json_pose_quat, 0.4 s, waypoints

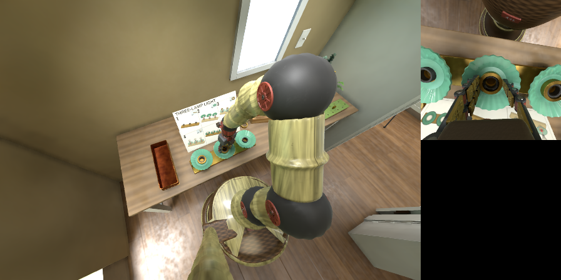R 389 8 93, 1 0 -100, -40 92 -1, 54. Base. Camera 38 177 901, 46 -10 -88, -21 -98 0
{"arm": {"position": [0.389, 0.008, 0.093], "rotation": [0.004, -0.204, 0.979, -0.002], "gripper": 0.054}, "base": [0.000, 0.000, 0.000]}

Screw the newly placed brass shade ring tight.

{"arm": {"position": [0.388, 0.008, 0.093], "rotation": [0.003, -0.194, 0.981, -0.003], "gripper": 0.064}}
